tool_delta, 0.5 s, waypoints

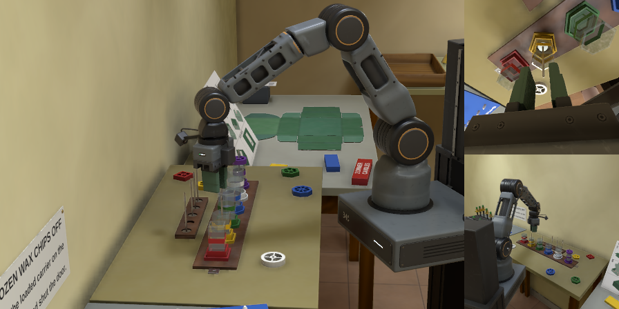R -56 616 1658, 0 100 -1, 49 0 87, 22. Base. Camera 758, -1 31 95, 100 3 0

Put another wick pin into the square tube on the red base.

R582499500500501487500 B500500500
